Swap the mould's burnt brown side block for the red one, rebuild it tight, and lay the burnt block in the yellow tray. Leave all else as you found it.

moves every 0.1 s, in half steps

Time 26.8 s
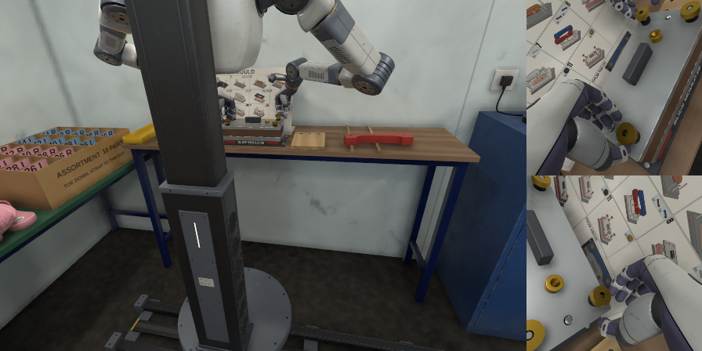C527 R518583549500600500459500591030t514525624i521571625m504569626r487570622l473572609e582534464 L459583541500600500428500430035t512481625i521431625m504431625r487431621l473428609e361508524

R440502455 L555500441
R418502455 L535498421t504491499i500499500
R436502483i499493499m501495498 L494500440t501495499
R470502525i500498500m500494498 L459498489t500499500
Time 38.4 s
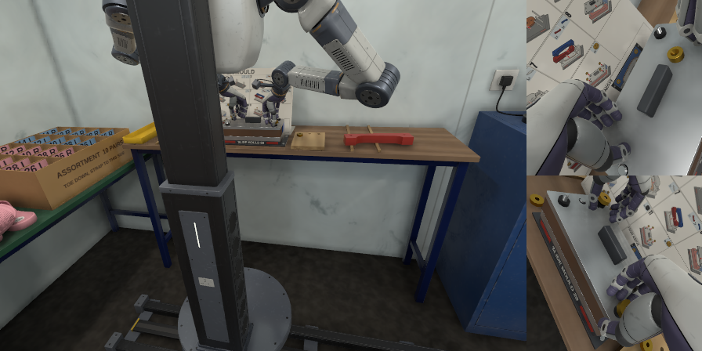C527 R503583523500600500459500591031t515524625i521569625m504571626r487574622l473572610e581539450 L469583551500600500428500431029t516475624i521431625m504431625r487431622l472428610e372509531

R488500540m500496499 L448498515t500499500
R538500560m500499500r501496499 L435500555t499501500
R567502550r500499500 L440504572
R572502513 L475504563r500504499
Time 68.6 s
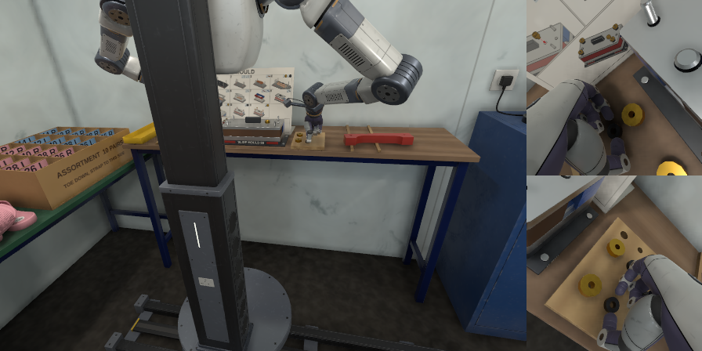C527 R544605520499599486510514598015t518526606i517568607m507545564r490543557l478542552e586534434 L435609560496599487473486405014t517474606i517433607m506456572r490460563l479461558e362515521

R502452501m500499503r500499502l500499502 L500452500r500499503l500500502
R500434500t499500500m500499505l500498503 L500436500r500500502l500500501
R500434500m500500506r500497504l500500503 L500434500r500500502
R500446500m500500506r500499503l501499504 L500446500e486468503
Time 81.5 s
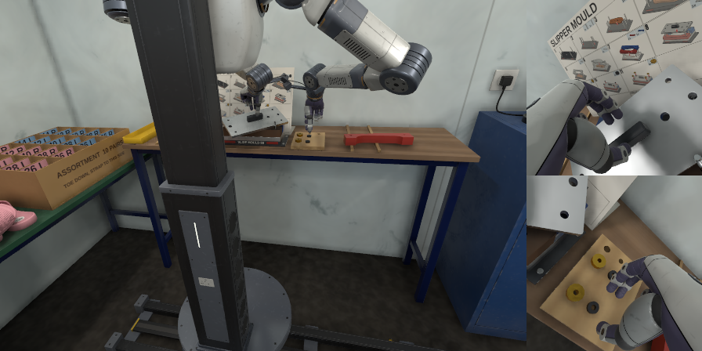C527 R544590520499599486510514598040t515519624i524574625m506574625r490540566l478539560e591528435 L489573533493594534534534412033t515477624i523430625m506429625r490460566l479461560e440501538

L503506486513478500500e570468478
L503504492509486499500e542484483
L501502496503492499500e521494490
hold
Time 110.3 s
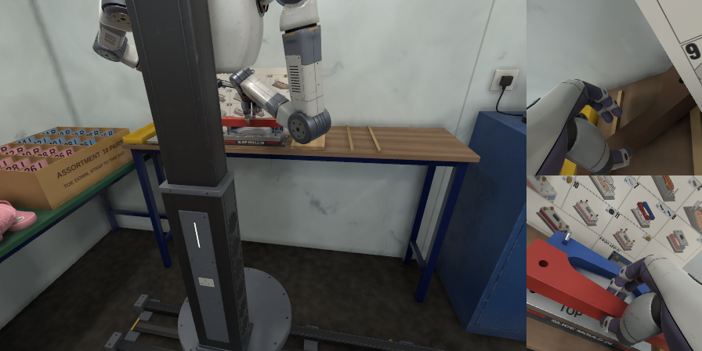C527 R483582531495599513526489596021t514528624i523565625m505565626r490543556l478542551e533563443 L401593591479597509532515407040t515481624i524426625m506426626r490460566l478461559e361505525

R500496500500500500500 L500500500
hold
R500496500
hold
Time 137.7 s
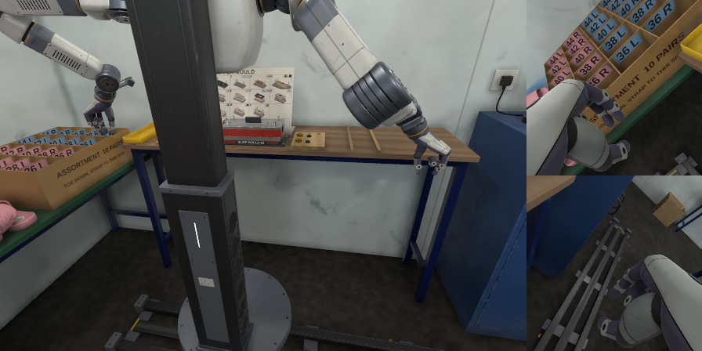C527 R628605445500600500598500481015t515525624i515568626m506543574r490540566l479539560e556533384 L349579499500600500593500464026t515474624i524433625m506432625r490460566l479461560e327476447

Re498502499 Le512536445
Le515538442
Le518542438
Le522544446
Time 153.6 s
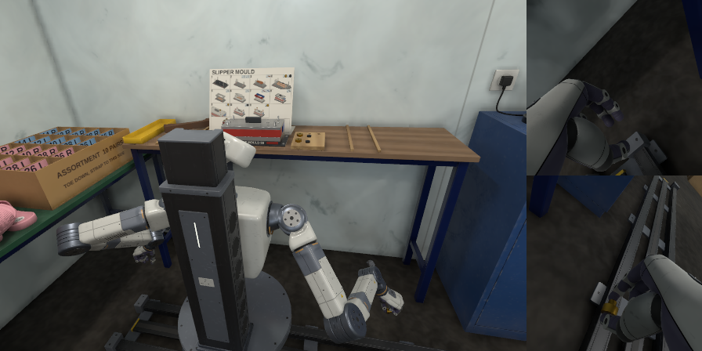C527 R625770445500600500598500481007t515531625i515563625m507545563r490542556l478542551e556700383 L349745499500600500593500464026t515474624i524433625m506432625r490460566l479461560e332654432

R500462500e500462500 L500462500e500462500
R500456500e500456500 L500456500e500456500
R500452500e500454500 L500452500e501452498
R500444500e501452498 L500444500e501450496
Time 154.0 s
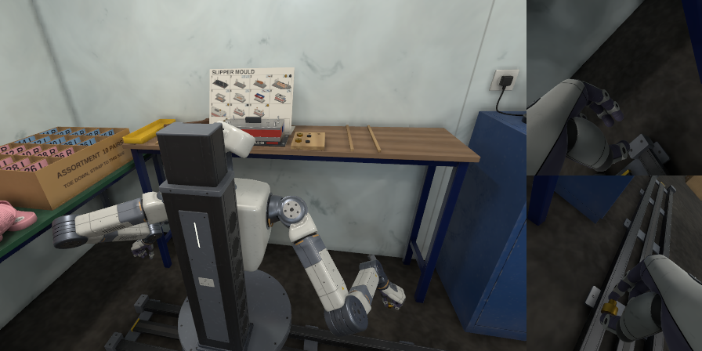C527 R625761445500600500598500481007t515531625i515563625m507545563r490542556l478542551e556691383 L349736499500600500593500464026t515474624i524433625m506432625r490460566l479461560e332645432

R500448500e501452498 L500446500e501452496
R500450500e501452498 L500450500e501452498
R500456500e500454500 L500456500e499456502
R500454500e500454500 L500454500e500454500
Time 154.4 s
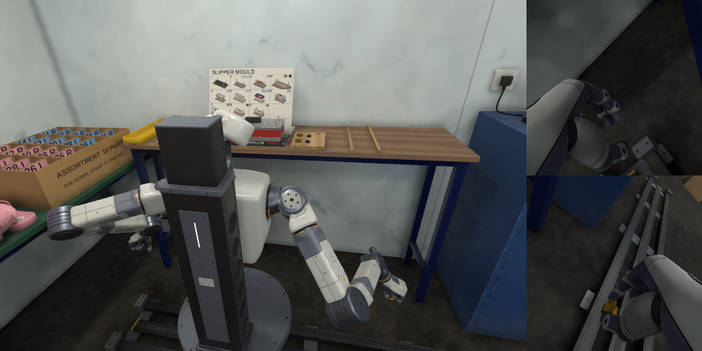C527 R625751445500600500598500481007t515531625i515563625m507545563r490542556l478542551e556682382 L349726499500600500593500464026t515474624i524433625m506432625r490460566l479461560e332636431

R500454500e500454500 L500454500e500454500
R500452500e500454500 L500454500e500454500
R500456500e500456500 L500458500e499456502
R500458500e500456500 L500458500e499458502
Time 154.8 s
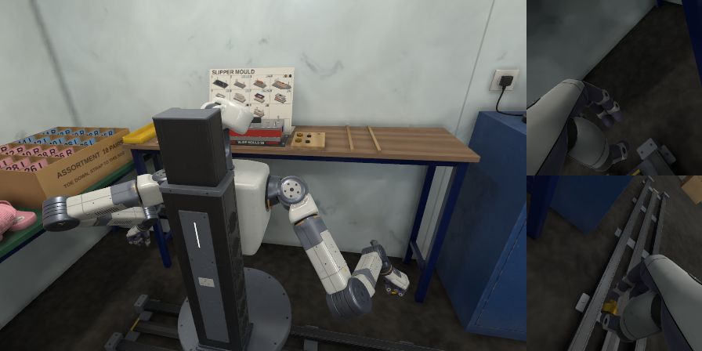C527 R625742445500600500598500481007t515531625i515563625m507545563r490542556l478542551e556673382 L349717499500600500593500464026t515474624i524433625m506432625r490460566l479461560e332627431

R500458500e500456500 L500456500e500456500
R500454500e500454500 L500454500e500456500
R500452500e498454499 L500454500e500454500
R500454500e498454499 L500456500e500454500
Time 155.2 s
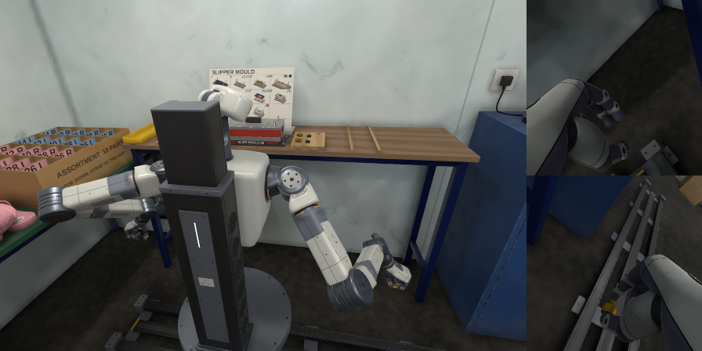C527 R625733445500600500598500481007t515531625i515563625m507545563r490542556l478542551e556664382 L349708499500600500593500464026t515474624i524433625m506432625r490460566l479461560e332618431

R500452500e500454500 L498452499e500452500
R500454500t502510497r500501500e500454500 L500454500e500454500
R500454500e500454500 L500454500e500454500
R500456500e500454500 L500456500e499456502
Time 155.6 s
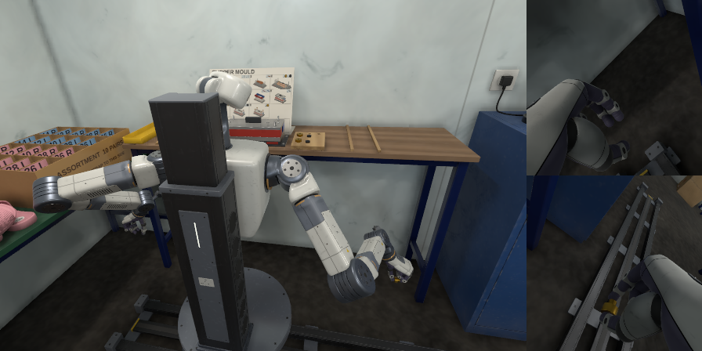C527 R625723445500600500598500481007t515532624i515563626m507545563r490542556l478542551e556655382 L349698499500600500593500464026t515474624i524433625m506432625r490460566l479461560e332608431

R500458500e500456500 L500458500e499456502
R500454500e500454500 L500454500e500456500
R500454500e500454500 L500454500e500454500
R500456500e500454500 L500456500e500456500
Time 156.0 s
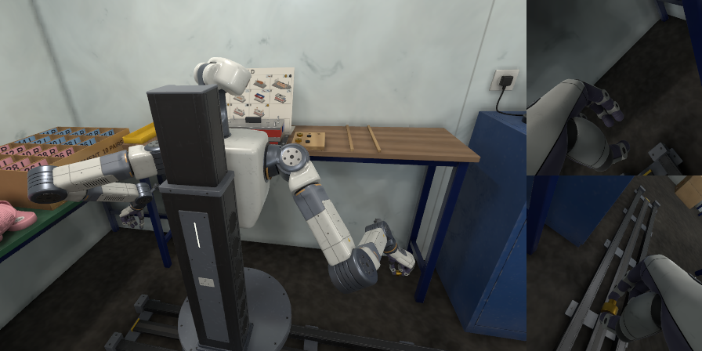C527 R625715445500600500598500481007t516532624i515563626m507545563r490543556l478542551e556646382 L349689499500600500593500464026t515474624i524433625m506432625r490460566l479461560e332599431

R500454500e500454500 L500456500e500454500
R500452500e500452500 L500452500e500452500
R500450500e500452500 L500450500e500450500
R500452500e500452500 L500450500e500452500
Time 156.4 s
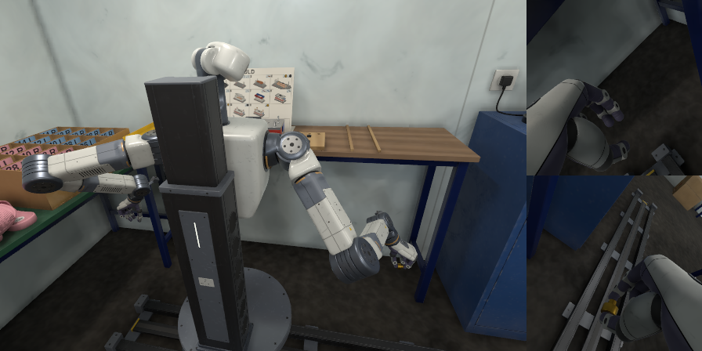C527 R625705445500600500598500481007t516532624i515563626m507545563r490543556l478542551e556636382 L349680499500600500593500464026t515474624i524433625m506432625r490460566l479461560e332590431

R500452500e500452500 L500452500e500454500
R500454500t500509498e500452500 L500454500e500454500
R500452500e500452500 L500452500e500452500
R500454500e500452500 L500454500e499452502
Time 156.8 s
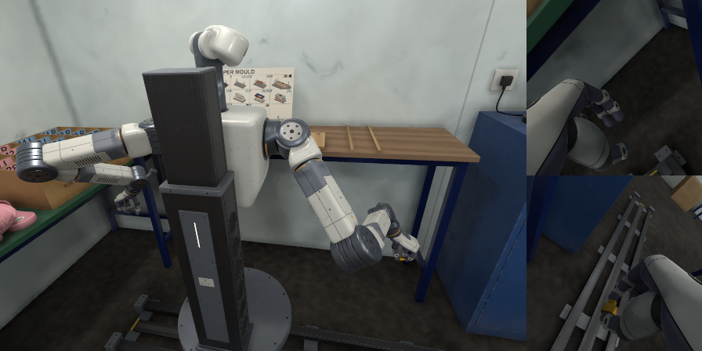C527 R625696445500600500598500481007t515532625i515563626m507545563r490543556l478542551e556627382 L349670499500600500593500464026t515474624i524433625m506432625r490460566l479461560e332581431

R500454500e500454500 L500456500e499454502
R500454500e500454500 L500456500e500456500
R500452500e500454500 L500454500e500454500
R500454500e500454500 L500454500e500454500
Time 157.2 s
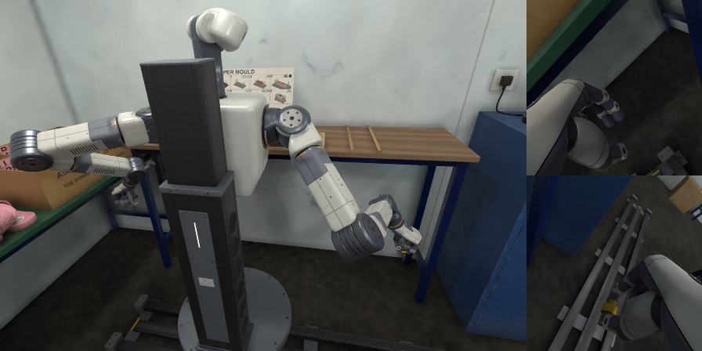C527 R625687445500600500598500481007t515532625i515563626m507545563r490543556l478542551e556617382 L349662499500600500593500464026t515474624i524433625m506432625r490460566l479461560e332572431

R500452500e500454500 L500452500e500452500
R500454500e500454500 L500454500e500454500
R500458500e500456500 L498458499e499456502
R500466500e499458502 L500466500e499460504
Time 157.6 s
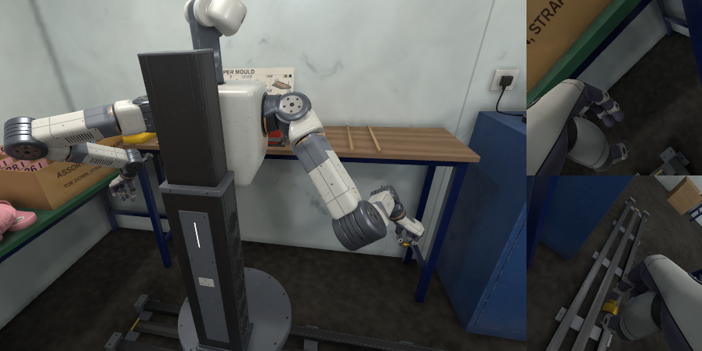C527 R625678445500600500598500481007t515532625i515563626m507545563r490543556l478542551e556608382 L349653499500600500593500464026t515474624i524433625m506432625r490460566l479461560e332562431

R500472500e499464504 L500472500e498466506
R500478500e499474502 L500478500e499476504
R500486500e500484500 L500486500e499484502
R500492500 L500492500
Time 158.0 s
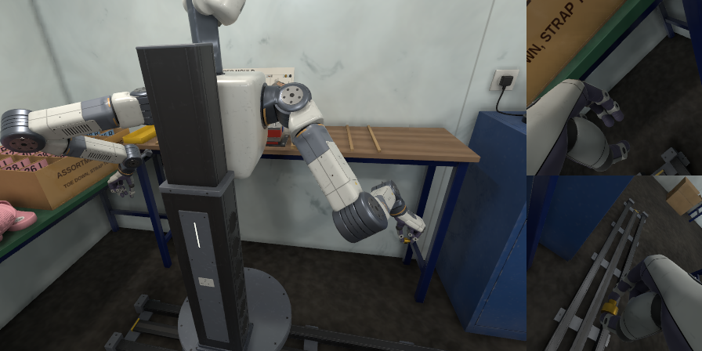C527 R625674445500600500598500481007t515532625i515563626m507545563r490543556l478542551e556603383 L349649499500600500593500464026t515474624i524433625m506432625r490460566l479461560e331557432

hold
hold
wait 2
R500494500 L500496500
R500486500e500488500 L500488500e500490500
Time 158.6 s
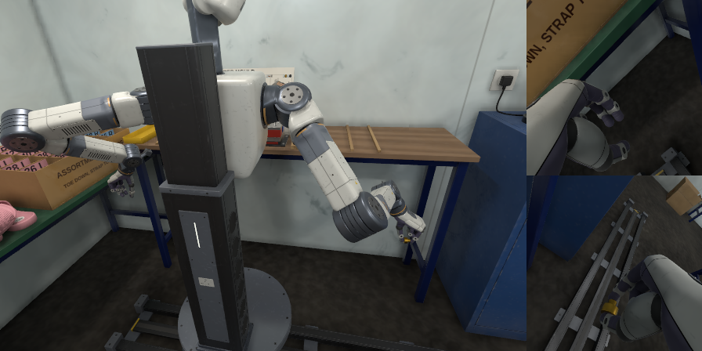C527 R625674445500600500598500481007t515532625i515563626m507545563r490543556l478542551e556602383 L349649499500600500593500464026t515474624i524433625m506432625r490460566l479461560e332557432

R500478500e500478500 L500478500e500478500
R500470500e499468502 L500468500e499468502
R500462500e500460500 L500462500e499460502
R500452500e500454500 L500452500e500454500
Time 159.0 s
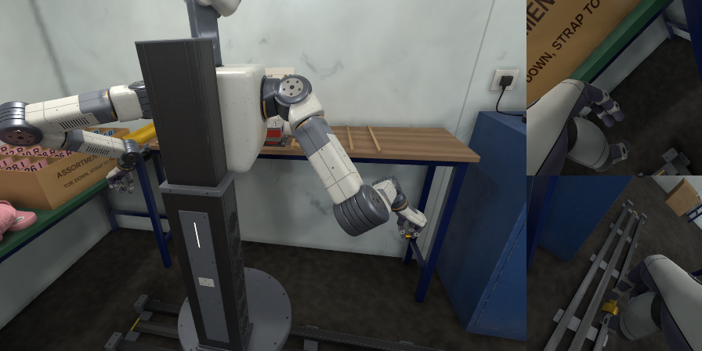C527 R625668445500600500598500481007t515532625i515563626m507545563r490543556l478542551e556597383 L349643499500600500593500464026t515474624i524433625m506432625r490460566l479461560e332551432

R500444500e501450498 L500444500e501450496
R500444500e501450498 L500444500e502450494
R500446500e501450498 L500448500e501450496
R500452500e500452500 L500452500e500452500
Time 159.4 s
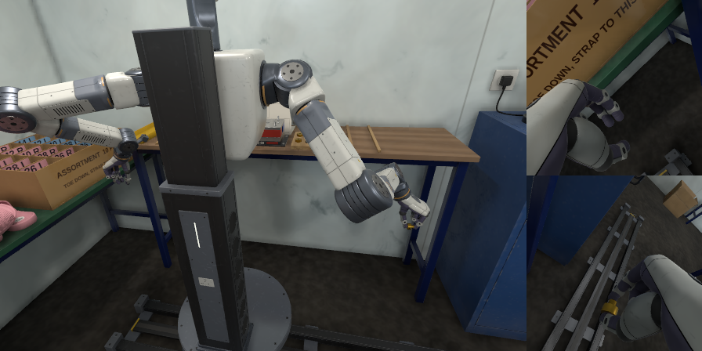C527 R625657445500600500598500481007t515532625i515563626m507545563r490543556l478542551e556587382 L349632499500600500593500464026t515474624i524433625m506432625r490460566l479461560e332541431

R500450500e500452500 L500452500e500452500
R500450500e500452500 L500450500e500452500
R500450500e501452498 L500450500e500452500
R500456500e500456500 L500456500e500454500
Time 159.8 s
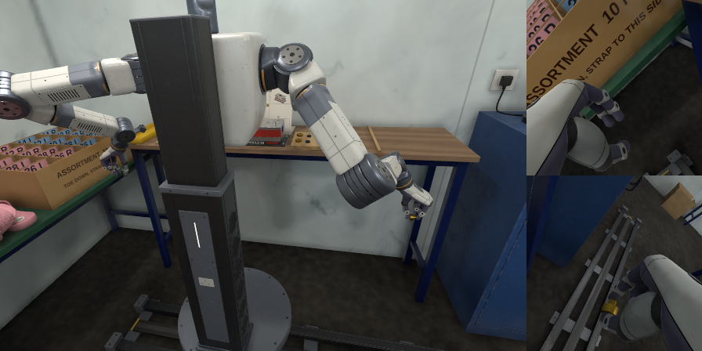C527 R625647445500600500598500481007t515532625i515563626m507545563r490543556l478542551e556577382 L349622499500600500593500464026t515474624i524433625m506432625r490460566l479461560e332531431

R500458500e500456500 L500458500e499456502
R500456500e500454500 L500456500e500456500
R500454500e500454500 L500454500e500454500
R500452500e500454500 L500452500e500454500
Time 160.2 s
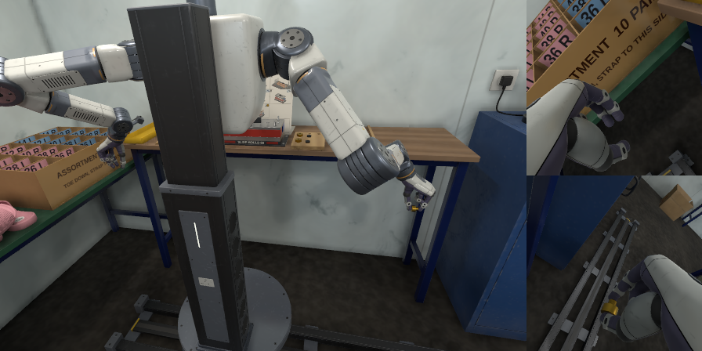C527 R625638445500600500598500481007t515532625i515563626m507545563r490543556l478542551e556568382 L349613499500600500593500464026t515474624i524433625m506432625r490460566l479461560e332522431

R500454500e500456500 L500456500e499454502
R500458500e500456500 L500458500e499458502
R500456500e500456500 L500456500e500456500
R500458500e500456500 L500458500e500458500
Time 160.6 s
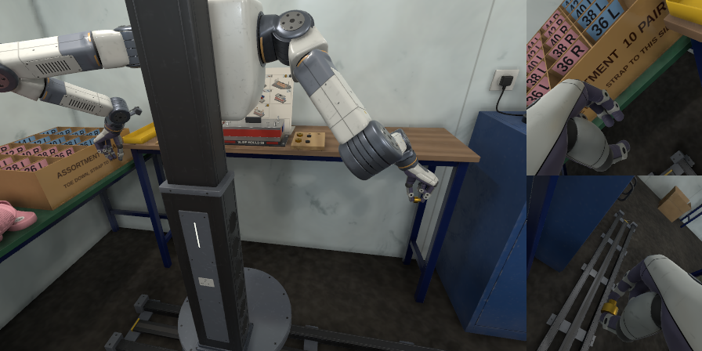C527 R625630445500600500598500481007t515532625i515563626m507545563r490543556l478542551e556559382 L349604499500600500593500464026t515474624i524433625m506432625r490460566l479461560e332513431

R500456500e500456500 L498456499e500456500
R500456500e500456500 L498456499e500456500
R500454500e500456500 L500456500e500456500
R500456500e500456500 L500458500e500458500
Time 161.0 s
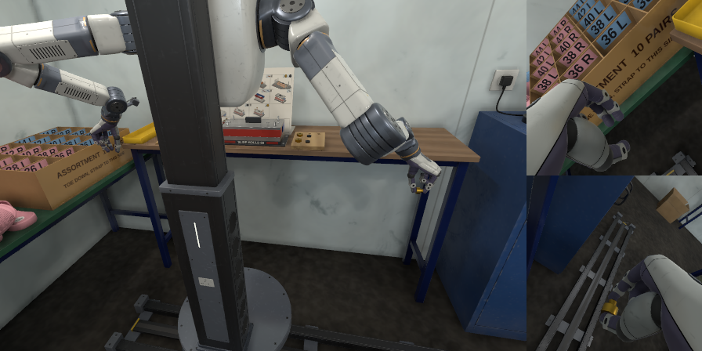C527 R625621445500600500598500481007t515532625i515563626m507545563r490543556l478542551e556551382 L349596499500600500593500464026t515474624i524433625m506432625r490460566l479461560e332504431

R498456499e500456500 L500456500e500458500
R500458500e500456500 L500456500e500456500
R500458500e500456500 L500456500e499456502
R500456500e500456500 L500456500e499456502
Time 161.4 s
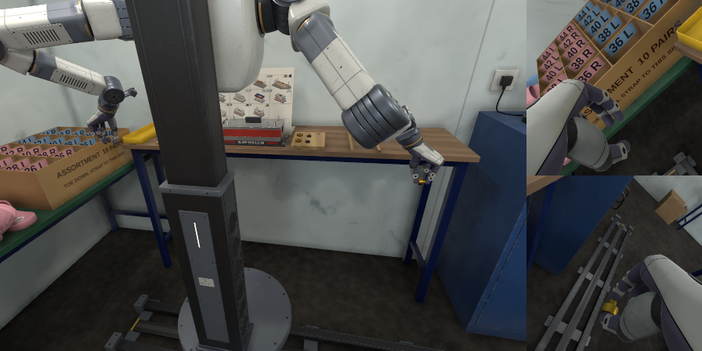C527 R625612445500600500598500481007t515532625i515563626m507545563r490543556l478542551e556542382 L349587499500600500593500464026t515474624i524433625m506432625r490460566l479461560e332496431

R500456500e500456500 L500458500e499458502
R500462500e499458502 L500464500e499460504
R500472500e499464504 L500472500e497466508
R500482500e499476504 L500482500
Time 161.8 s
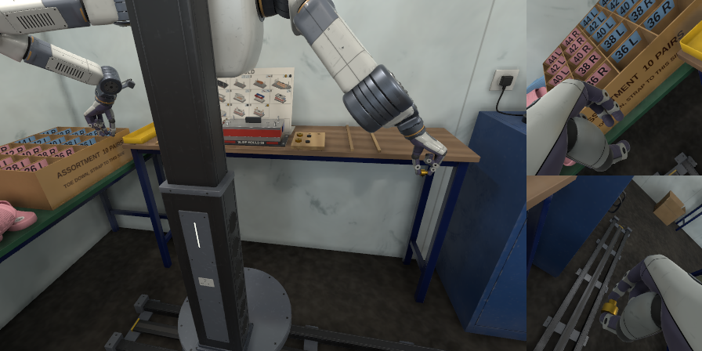C527 R625605445500600500598500481007t515532625i515563626m507545563r490543556l478542551e556534383 L349580499500600500593500464026t515474624i524433625m506432625r490460566l479461560e332488432

Re499490502 L500492500
hold
hold
hold
hold
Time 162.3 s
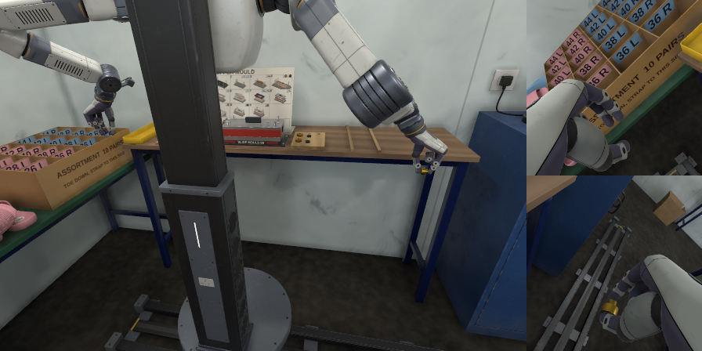C527 R625604445500600500598500481007t515532625i515563626m507545563r490543556l478542551e555533383 L349579499500600500593500464026t515474624i524433625m506432625r490460566l479461560e331487432

Lt500501501i500498501m500501500
Lt500509502i499489503m500508496
Lt500523502i496475502m499521478
Lt500532499i494469498m500522462
Lt500529497i494475496m499512459
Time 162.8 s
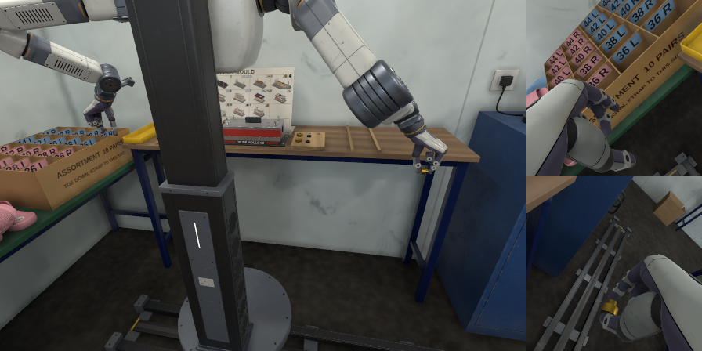C527 R625604445500600500598500481007t515532625i515563626m507545563r490543556l478542551e556533383 L349579499500600500593500464049t515495626i521408627m505453601r490460566l479461560e331486432

Lm500503478
Li497495498m501501489
Lm501500495
Lm501500496
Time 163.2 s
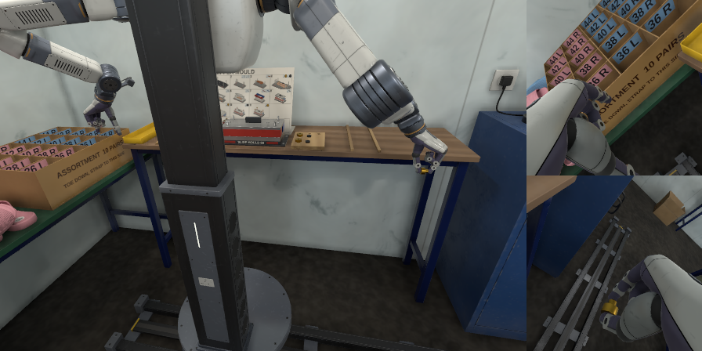C527 R625604445500600500598500481007t515532625i515563626m507545563r490543556l478542551e556533383 L349579499500600500593500464071t515512623i516395624m506457576r490460566l479461560e331486432

hold
R499498502 Lt500494502i499506502
R491496512500494500500 L507500505500504500500t501484501i500518498
R482490527500486500500 L513500511500510500500t500485500e491492524
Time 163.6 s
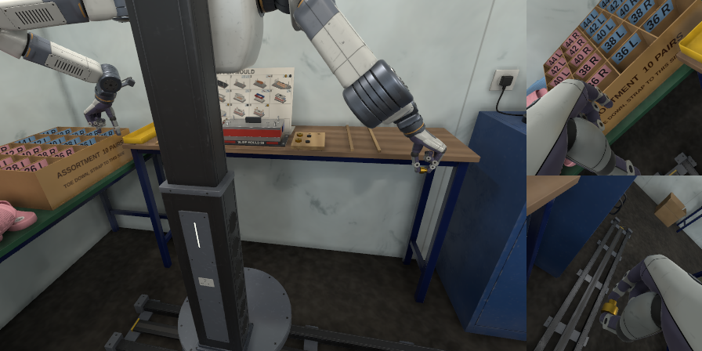C527 R624604446500600500599500484007t515532625i515563626m507545563r490543556l478542551e556533383 L349579500500600500593500462054t515501625i515409625m506456574r490460566l479461560e331486433

R470484549500474500500 L523500519500520500500t500490498i500511493e486484539
R461478567500466500500 L532498524498526499500t500493493i501512484e484482550
R453476577500460500500 L538498529500530500500t501489486i501511487e482480555
R452474578500458500500 L542498532500534500500t500490485i501510491e485482565
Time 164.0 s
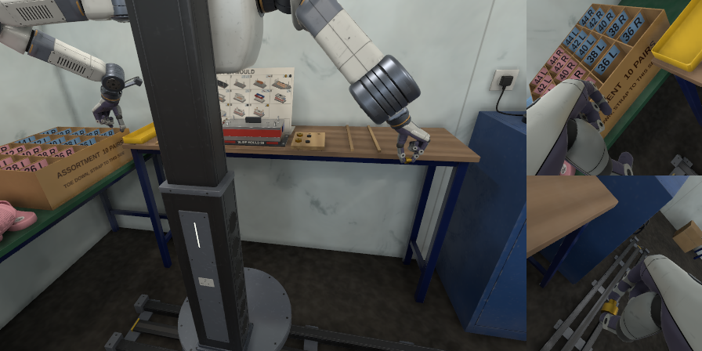C527 R616599460500600500600500507007t515532625i515563626m507545563r490543556l478542551e558531383 L356579505500600500584500446032t516487614i516424609m506456574r490460566l479461560e328483442

R450474580500458500500 L544498531500536500500t501489489i501504498e487480572
R449476582500458500500 L544498531500536500500t500493496i500501499e489482566
R451480582502458501500 L544498531500534500500t500496499i501505498m500500499r500499499l500499499e492488563
R450482584502458501500 L543498533500534500500t500497499i500503500m500500501r500499500e495492562
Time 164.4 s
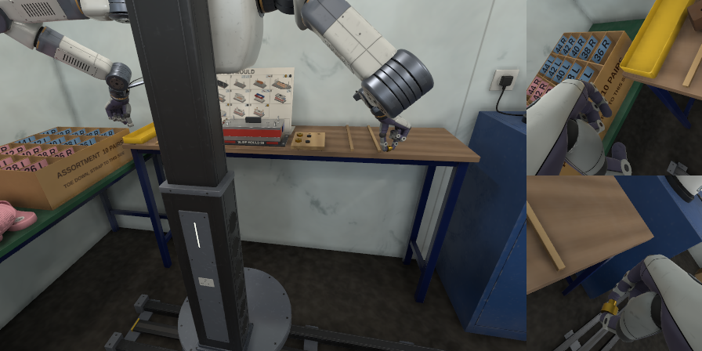C527 R606595476500600500593500536007t515532625i515563626m507545563r490543556l478542551e565529386 L364578511500600500569500427021t516479607i517429606m506456574r490460565l479461559e326480455

R451486582502458501500 L543498533500534500500m500500501e497494556
R451488582500458500500 L543500533500536500500t501498499r500500501e497496548
R453492583500458500500 L543498533500536500500i500503500m500500499
R450494584499458502500 L543498533500536500500t500494498i501508497m500500497r500500498l500500498
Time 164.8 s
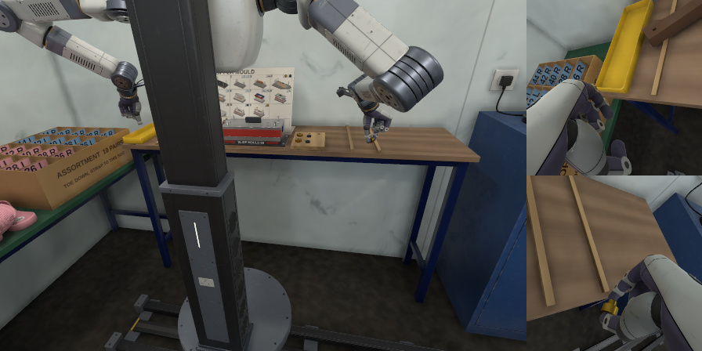C527 R596593492501600500579500561007t515532625i515563626m507545563r490543556l478542551e574528394 L373578517499600500549500413017t517476606i517432607m506456574r490460566l479460559e326479466

R452498585501458503500 L542498532501534498500t500499500i500499500m500500499r499500500l500501501
R452500585502458501500 L542498530501534498500t500501501m500500501
R452502585502458501500 L542498530500534500500r500500501
R450504586500458500500t500510497i501492498 L544498531500536500500
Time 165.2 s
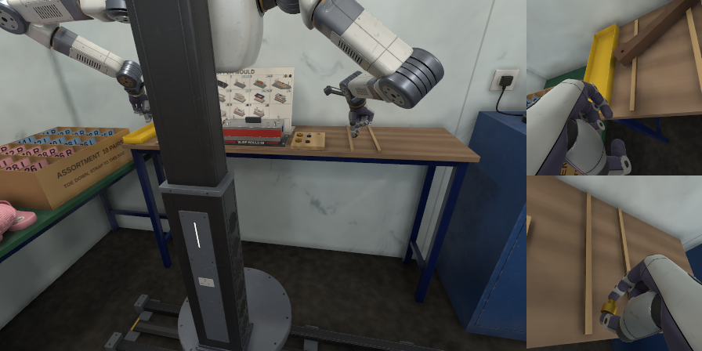C527 R587593509500600500558500581007t515532625i515563626m507545563r490543556l478542551e581530406 L382578524499600500527500404018t517476606i517430607m506456574r490460566l479461560e327480471

R452504585500458500500 L543500533500536500500
R452506585500458500500 L543500533500534500500
R463520567502458501500 L543498533500534500500
R475538546502462501500 L542498532501534498500
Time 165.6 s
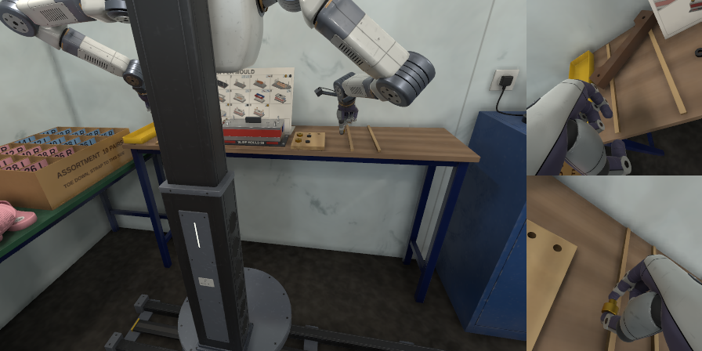C527 R578596525501600500533500595007t514532624i515564626m507545563r490543556l478542551e585532420 L391578530499600500503500400018t517476606i517430607m506456574r490460566l479461560e328482478

R488546521501470503500 L538498529501532498500
R495542507501478503500 L535498526500528500500
R500534500500486500500 L529498519500524500500
R500526500 L522498515500518500500
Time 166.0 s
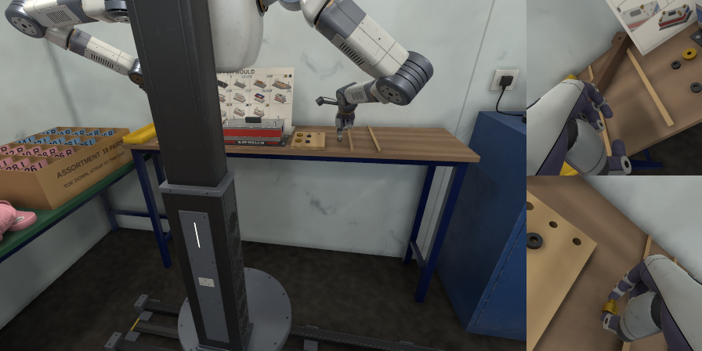C527 R577604526500600500519500598007t514532624i515564626m507545563r490543556l478542551e586532424 L397577535500600500484500401018t517476606i517430607m506456574r490460566l479461560e329483483

R498514499 L512498509
hold
R500500500
hold
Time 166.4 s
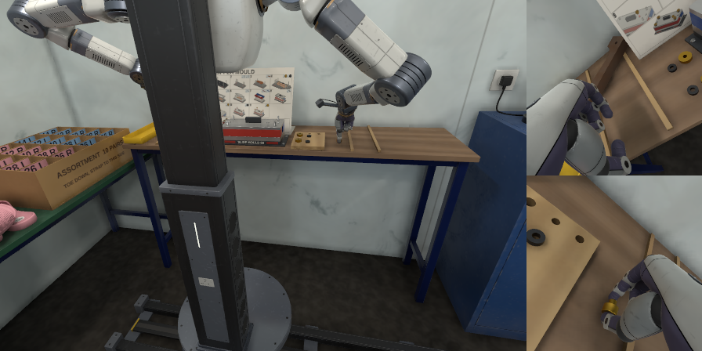C527 R577605526500600500519500598007t514532624i515564626m507545563r490543556l478542551e585533424 L398577536500600500482500402018t517476606i517430607m506456574r490460566l479461560e329483485

hold
R500500500
Rt502509497
L498502499500502500500
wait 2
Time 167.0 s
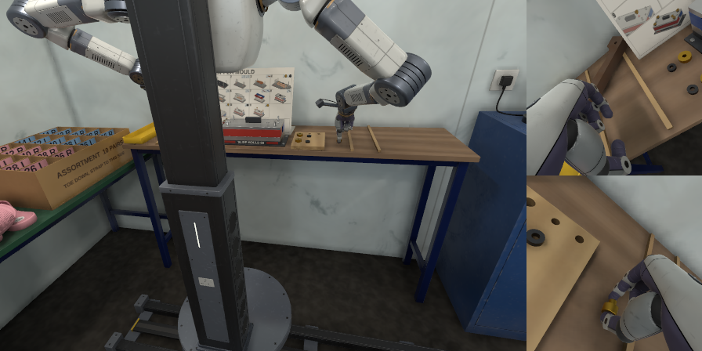C527 R577605526500600500519500598007t515532624i515564626m507545563r490543556l478542551e585533424 L398577536500600500481500402018t517476606i517430607m506456574r490460566l479461560e329483484

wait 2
R500502500t501507498i501493498
Rt500502500i500498500
Rt500499500i500501500
Rt500497500i500503500
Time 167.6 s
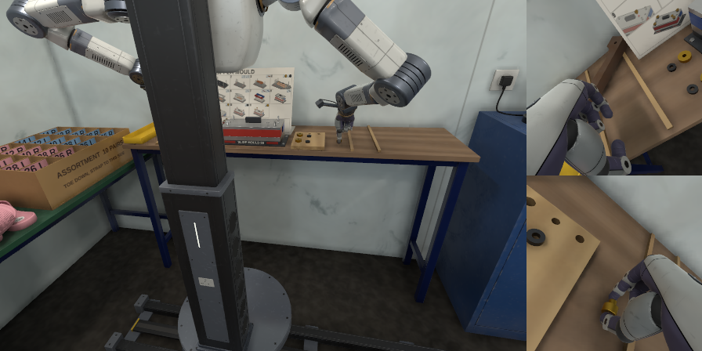C527 R577606526500600500519500598008t515531624i515565626m507545563r490543556l478542551e585533424 L398577536500600500481500402018t517476606i517430607m506456574r490460566l479461560e329483484

Rt500495500i500505500
Rt500493500i500506500m500498503r500500503l500498504
Rt500495500i500503499m500498507r500499504l500499503
Rm500498507r500498507l501498506
